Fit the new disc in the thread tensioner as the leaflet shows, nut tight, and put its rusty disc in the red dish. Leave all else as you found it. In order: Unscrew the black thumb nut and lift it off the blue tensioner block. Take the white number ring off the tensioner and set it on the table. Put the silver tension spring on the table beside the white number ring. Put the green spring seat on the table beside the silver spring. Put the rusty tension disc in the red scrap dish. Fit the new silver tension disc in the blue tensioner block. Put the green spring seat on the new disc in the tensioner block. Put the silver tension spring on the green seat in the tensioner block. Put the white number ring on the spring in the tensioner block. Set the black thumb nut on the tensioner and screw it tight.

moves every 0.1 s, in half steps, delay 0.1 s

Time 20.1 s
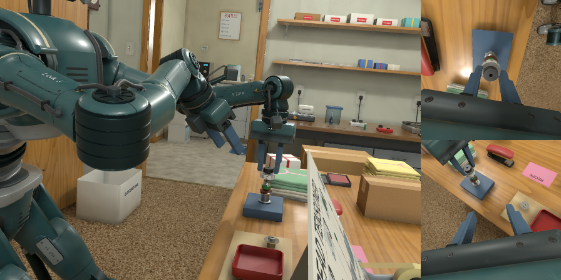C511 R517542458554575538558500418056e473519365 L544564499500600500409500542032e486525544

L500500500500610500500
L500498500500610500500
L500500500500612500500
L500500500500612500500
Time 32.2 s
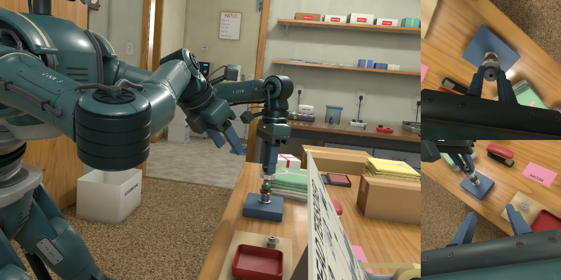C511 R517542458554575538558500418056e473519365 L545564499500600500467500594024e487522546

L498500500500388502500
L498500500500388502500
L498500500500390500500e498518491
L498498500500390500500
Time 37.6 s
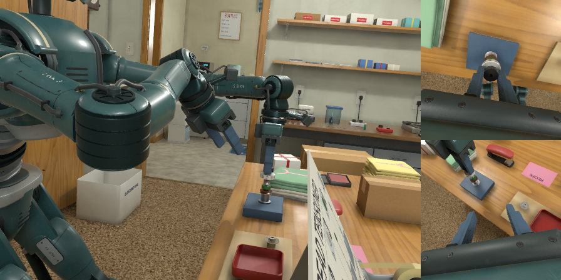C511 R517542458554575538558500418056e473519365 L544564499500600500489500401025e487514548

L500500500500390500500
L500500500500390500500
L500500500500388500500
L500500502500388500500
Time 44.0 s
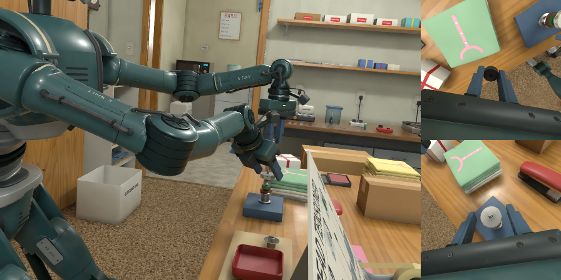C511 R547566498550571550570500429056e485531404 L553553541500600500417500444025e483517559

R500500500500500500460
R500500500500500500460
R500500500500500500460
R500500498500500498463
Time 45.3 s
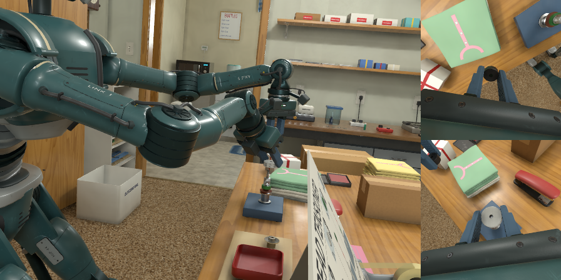C511 R548557495551570549569500428036e487526402 L553553541500600500417500444025e483517559

R530528398500524502500
R529544404500522502500e479518441
R521566427500514500500e478524455
R510582451500506500500e478532469
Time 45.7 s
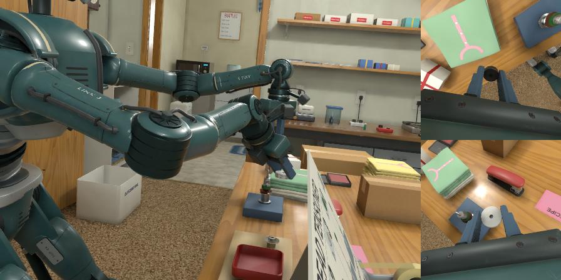C511 R553561476558571541557500418036e483529389 L553553541500600500417500444025e483517559

R503594472e480540488
R501594484e482542498
R498580491e485536503
R497558495e489526504
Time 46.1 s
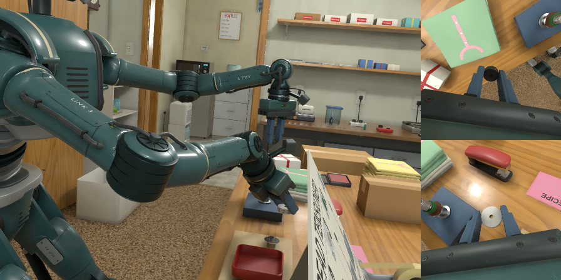C511 R555580468559571539555500416036e479537385 L553553541500600500417500444025e483517559

R498540498e493516505
R500526500
R500512500
hold
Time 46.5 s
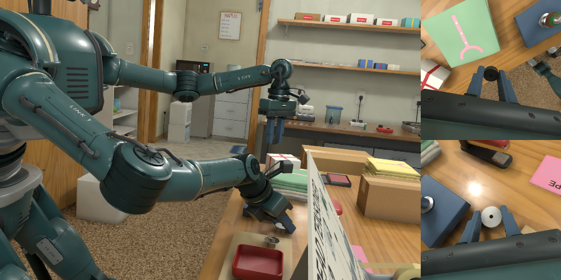C511 R554590467559571539555500416036e477541386 L553553541500600500417500444025e483517559

hold
R500500500500500500520
hold
hold
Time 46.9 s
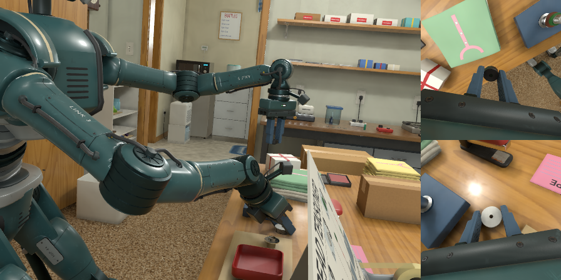C511 R554590467559571539555500416041e477541386 L553553541500600500417500444025e483517559

hold
hold
hold
R496486499
R491460496500496500500
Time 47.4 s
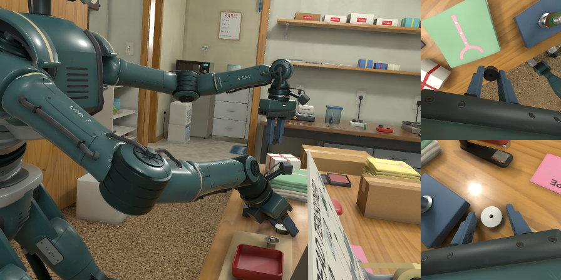C511 R554590467559571539555500417056e477541386 L553553541500600500417500444025e483517559

R485438503500492500484
R478432520500490500500
R471430545500488500500
R466434567500488500500
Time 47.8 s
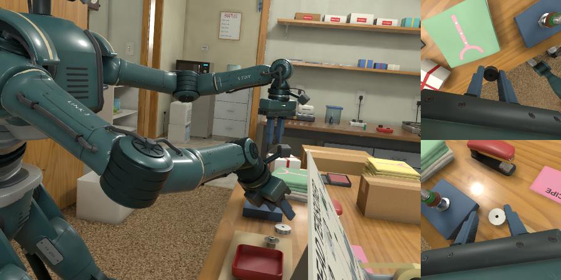C511 R551579469557571542559500419043e478536383 L553553541500600500417500444025e483517559

R463434582500488500500e526470542
R463440584500486500500
R471458576500488500500
R488488561500490500500
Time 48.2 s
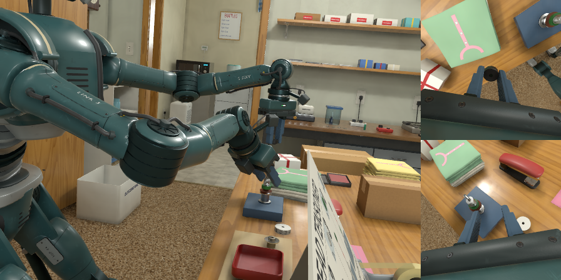C511 R544565485553571547566500425040e483531391 L553553541500600500417500444025e483517559

R499506538500492500500
R501508516
hold
hold
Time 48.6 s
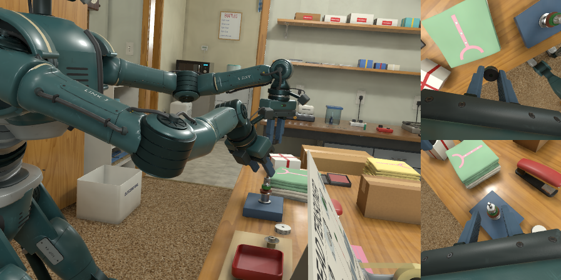C511 R542564494550571550570500429040e485530398 L553553541500600500417500444025e483517559

hold
R511512508500500500494
R519524518
R517528520
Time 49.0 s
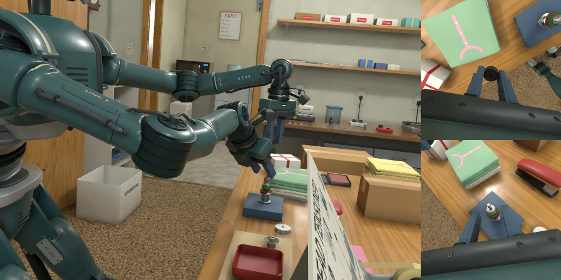C511 R544565495550571550570500429035e485530399 L553553541500600500417500444025e483517559

R514522513
R511518508
R507514505
R503508505
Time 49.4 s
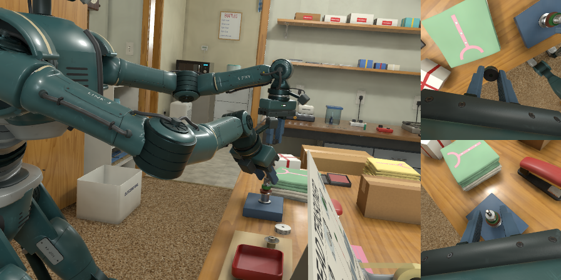C511 R547570498550571550570500429034e485532403 L553553541500600500417500444025e483517559

hold
hold
R498500500500500500466
hold
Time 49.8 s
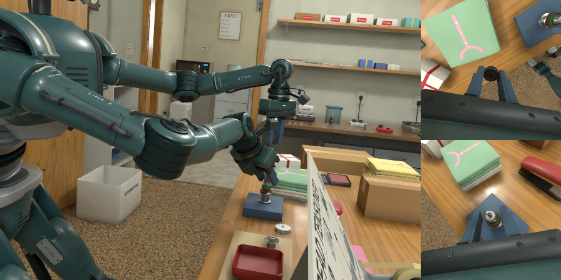C511 R547571498550571550570500429033e485533404 L553553541500600500417500444025e483517559

hold
hold
hold
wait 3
R502480500
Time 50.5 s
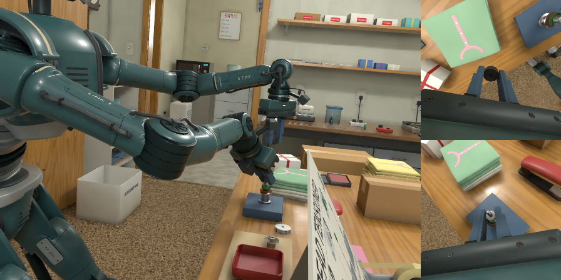C511 R547571498550571550570500429016e485533404 L553553541500600500417500444025e483517559

R502458500
R500444498
R501442496
R499448484500504500500
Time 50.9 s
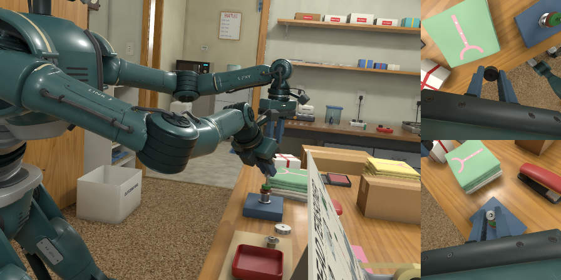C511 R547564498550571550571500429016e486529404 L553553541500600500417500444025e483517559

R495458462500506500500
R488482435500510500500
R487508412500514500500
R486536406500516500500
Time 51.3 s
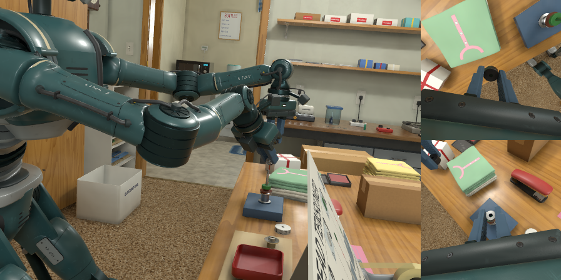C511 R545555490553571548567500426016e486526396 L553553541500600500417500444025e483517559

R486554414500516502500e471524431
R490572439500510502500e473528452
R495582464500504500500e475536473
R496592481e476540487
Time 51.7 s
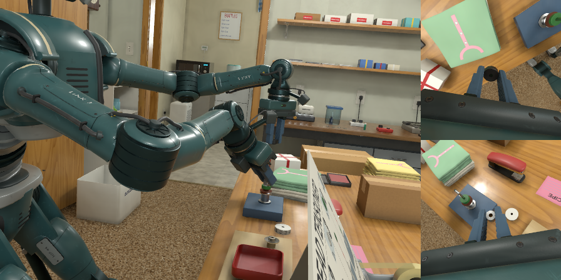C511 R542566473557571542559500419016e480531382 L553553541500600500417500444025e483517559

R498590487
R498574491
R499552496
R500534498
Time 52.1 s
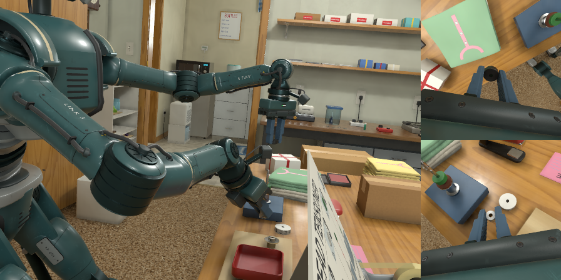C511 R542584469557571542559500419016e475540381 L553553541500600500417500444025e483517559

R500524500
R500512500
hold
hold
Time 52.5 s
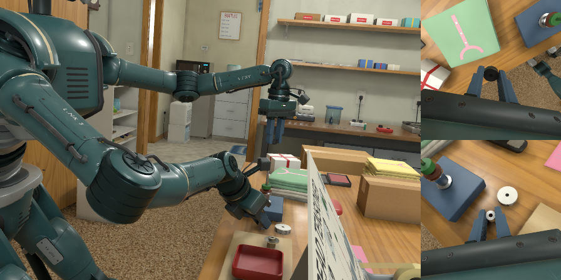C511 R542589469557571542559500419016e474542381 L553553541500600500417500444025e483517559

R498500500500500500524
hold
R500500500
hold
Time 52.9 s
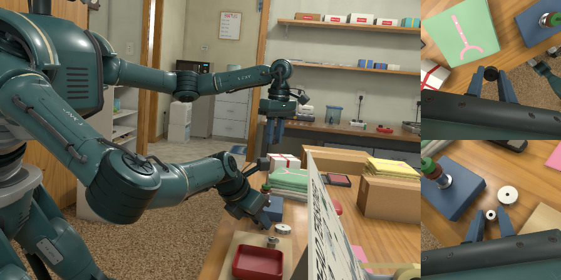C511 R542589469557571542559500419029e474542381 L553553541500600500417500444025e483517559

hold
hold
R498486500
R493464496500496500500
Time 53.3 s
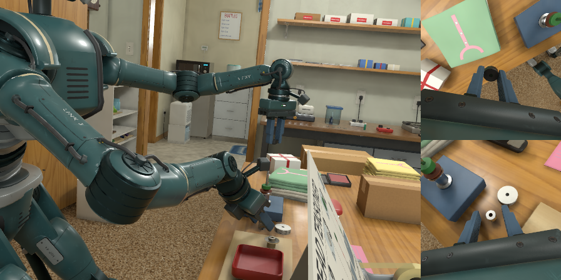C511 R542589469557571542559500419040e474542381 L553553541500600500417500444025e483517559

R490446500500494500504
R491436515500492500500
R494434540500492500500e527466520
R499436565500490500500
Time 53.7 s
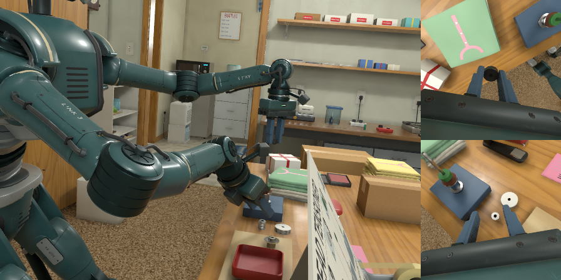C511 R540579470556570544562500421044e475538379 L553553541500600500417500444025e483517559

R503446580500490502500
R504450584500490500500
R506468575500490500500
R510496555500492500500
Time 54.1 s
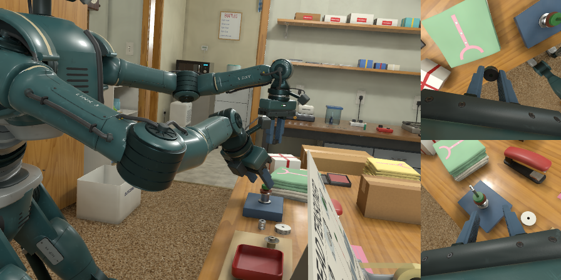C511 R540567486552571548567500426044e483532391 L553553541500600500417500444025e483517559

R510510531
R506508513
hold
hold
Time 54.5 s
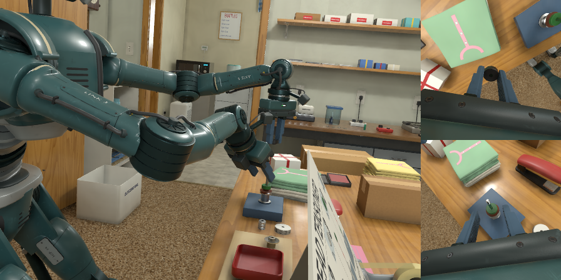C511 R542567494550571550570500429044e484531398 L553553541500600500417500444025e483517559

hold
R509512508500498500496
R519524518
R518528520
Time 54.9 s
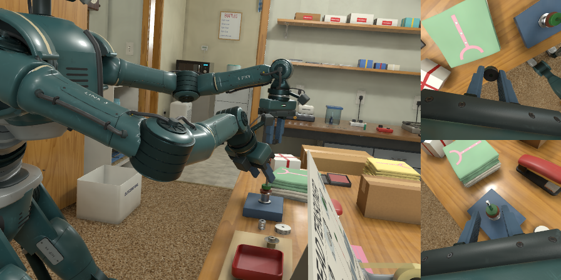C511 R543568495550571550570500429040e484532399 L553553541500600500417500444025e483517559

R513522515
R509518508
R507514505
R504508503
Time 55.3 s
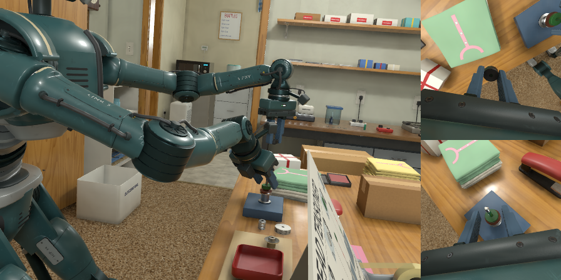C511 R546573498550571550571500429040e484533404 L553553541500600500417500444025e483517559

hold
R500500500
R500500500500500500460
hold
hold
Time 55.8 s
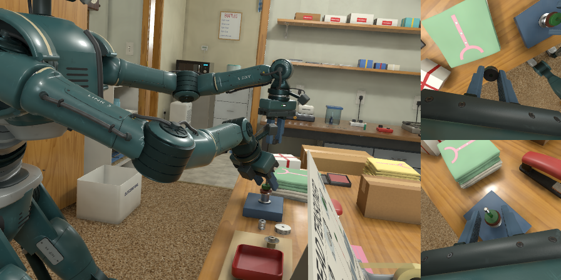C511 R547574498550571550571500429035e484534404 L553553541500600500417500444025e483517559

hold
hold
hold
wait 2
R500478500
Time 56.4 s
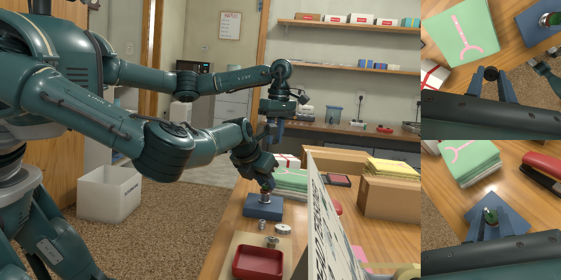C511 R547574498550571550571500429023e484534404 L553553541500600500417500444025e483517559

R500456500
R500440500
R500440498
R496440491500502500500e509466487
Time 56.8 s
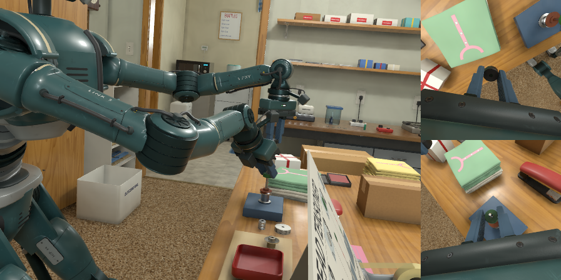C511 R547566498550571550571500429023e486530404 L553553541500600500417500444025e483517559

R488448477
R469474449500506500500
R456502424500510500500
R450528413500512500500
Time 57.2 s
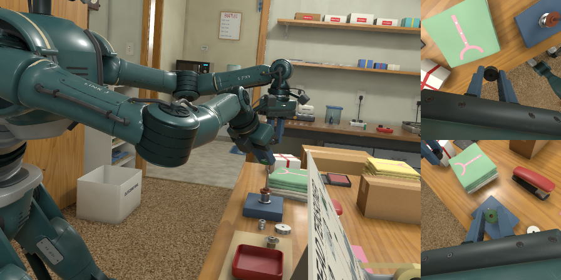C511 R542556491552571548568500427023e486525397 L553553541500600500417500444025e483517559

R450546415500512500500
R462568435500508502500
R474584456
R487594473e472540476
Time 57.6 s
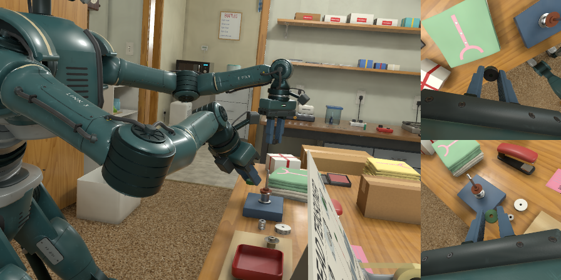C511 R533567475555571545563500422023e479532381 L553553541500600500417500444025e483517559

R495596485e478536489
R500580492
R499560496
R498540498
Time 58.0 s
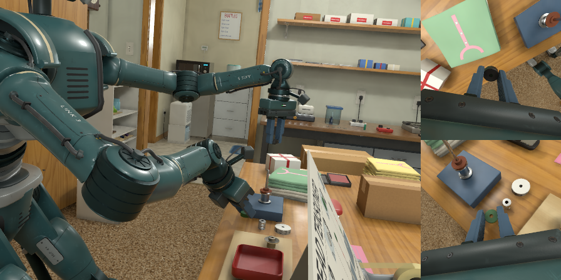C511 R532584472555571544563500422023e473540378 L553552541500600500417500444025e483517559

R498526500
R500512500
R500504500
hold
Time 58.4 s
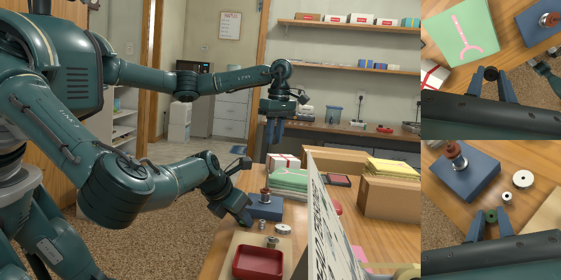C511 R531590472555571545563500422023e472543378 L553553541500600500417500444025e483517559

hold
R500502500500500500521
hold
hold
hold
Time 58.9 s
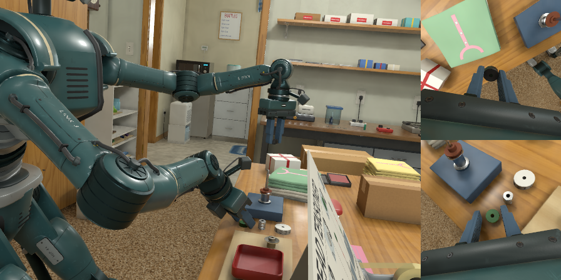C511 R531590472555571545563500423040e472543378 L553553541500600500417500444025e483517559

hold
hold
R501488494
R496464491500498500500
R496442501500496500492
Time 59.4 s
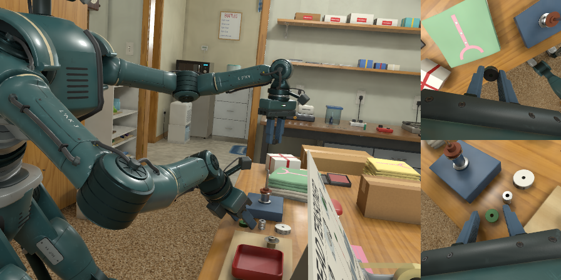C511 R531590472555571545563500422044e472543378 L553553541500600500417500444025e483517559

R501436516500494500500
R515434540500494500500e533464527
R529440561500494500500e541464551
R536448574500494500500e542468567
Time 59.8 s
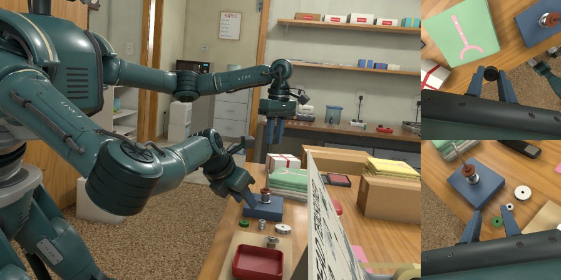C511 R532576475553571547566500425036e476537379 L553553541500600500417500444025e483517559

R538454577500492500500
R534470568500492500500
R529496551
R519512528500498500500
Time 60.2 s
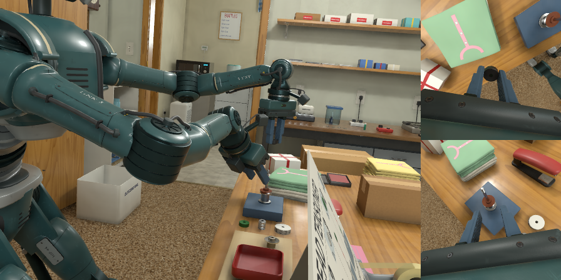C511 R540567490550571549570500428036e484531394 L553553541500600500417500444025e483517559

hold
R502502502
R500500500
hold
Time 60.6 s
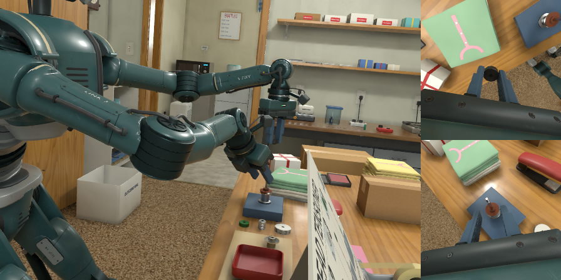C511 R542568494550571550570500429036e485531398 L553553541500600500417500444025e483517559

R505508503500500498490
R514518513
R518524520
R517524518
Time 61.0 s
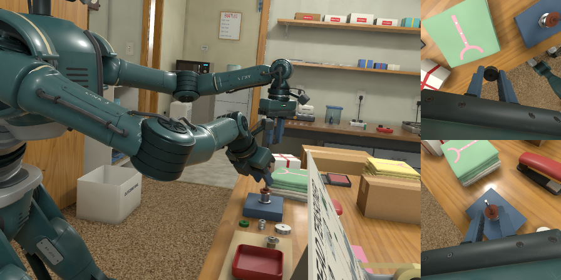C511 R544571496550570550571500429026e485532400 L553553541500600500417500444025e483517559

R512520511
R509516508
R505512505
hold
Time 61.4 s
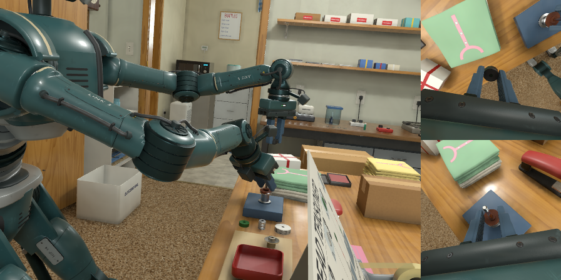C511 R547575498550571550571500429026e485533404 L553553541500600500417500444025e483517559

hold
R500500500500500500474
hold
hold
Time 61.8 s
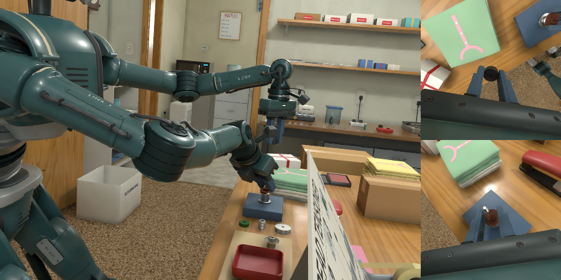C511 R547575498551570550571500429019e484534404 L553553541500600500417500444025e483517559

hold
hold
hold
R500480498
R500456498
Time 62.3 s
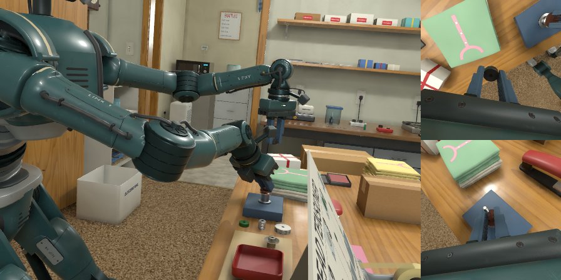C511 R547575498550570550571500429013e484534404 L553553541500600500417500444025e483517559

R500440498
R500436498
R501436496
R498438487
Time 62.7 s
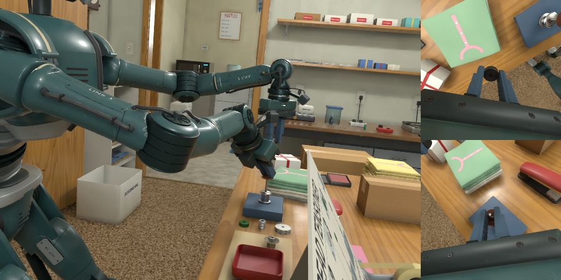C511 R547564498550570550571500429013e486529403 L553553541500600500417500444025e483517559

R494460456500506500500
R488484426500514500500
R487502402500518502500e482500417
R484512393500518502500e473502409
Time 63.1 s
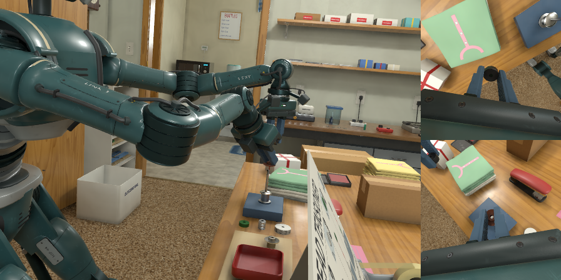C511 R545555489553570548567500426013e486525395 L553553541500600500417500444025e483517559

R484516387500520500500
R483518389500520500500
R483516389500520502500
R484518387500520502500
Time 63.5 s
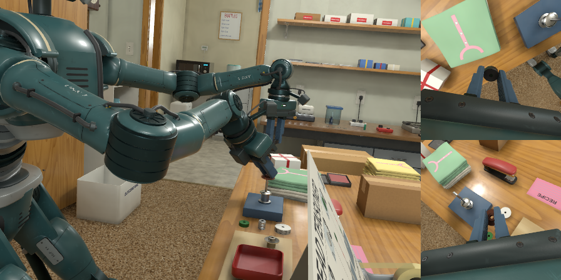C511 R542558466559570540555500417013e478527376 L553553541500600500417500444025e483517559

R486522387500520500500e444498422
R485528391500520500500
R486534397500520500500
R486538406500520500500
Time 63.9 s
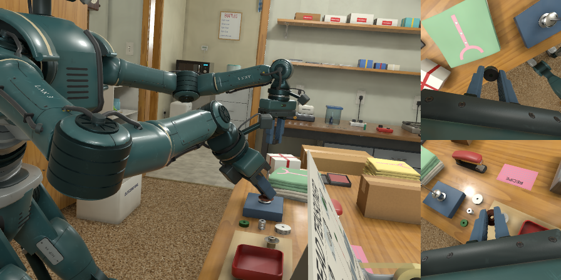C511 R537563441564570530542500409013e466527359 L553553541500600500417500444025e483517559

R488546414500518500500
R488550424500516502500
R492548439500512502500
R492542456498510500500e476500485
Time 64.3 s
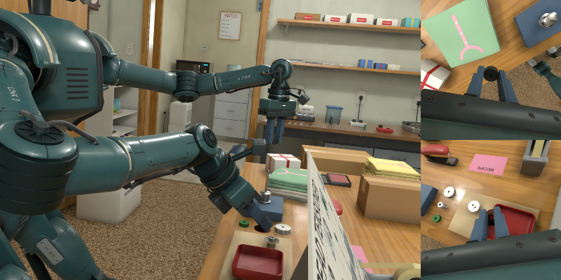C511 R535571424567570523531501405013e454529350 L553553541500600500417500444025e483517559

R496524477e487498491
R500508492500502500500
hold
hold
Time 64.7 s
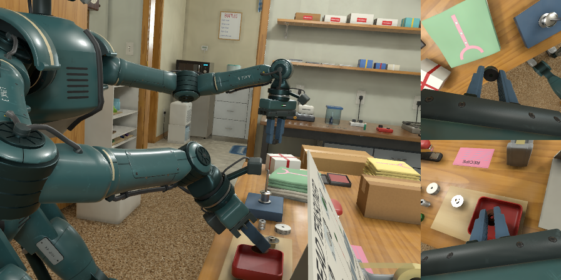C511 R533578416569571518526500403013e450529347 L553553541500600500417500444025e483517559

R500516502
R500532502
R500534502
R500526500
